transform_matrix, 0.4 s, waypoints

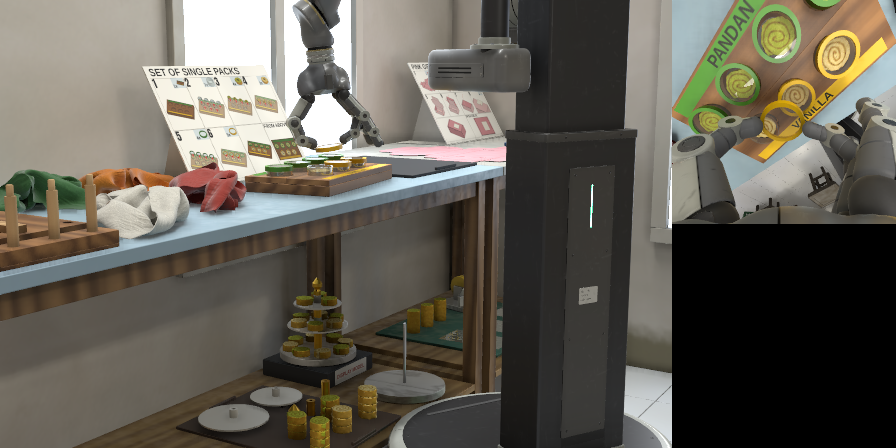R 321 308 97, -2 -9 -100, -24 -97 10, 49, tips 0 -39 161, 30 101 173, 0 33 160, -30 101 173. Base. Camera -1518 1248 277, 87 -45 -17, -46 -89 -1
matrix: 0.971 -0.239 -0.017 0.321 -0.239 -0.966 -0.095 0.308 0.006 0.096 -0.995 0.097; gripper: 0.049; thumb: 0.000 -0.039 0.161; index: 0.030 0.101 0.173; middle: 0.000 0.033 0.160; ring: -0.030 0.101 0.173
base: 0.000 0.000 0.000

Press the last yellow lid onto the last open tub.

matrix: 0.971 -0.238 -0.025 0.289 -0.239 -0.967 -0.092 0.344 -0.002 0.095 -0.995 0.086; gripper: 0.034; thumb: 0.000 -0.035 0.160; index: 0.030 0.101 0.174; middle: 0.000 0.028 0.158
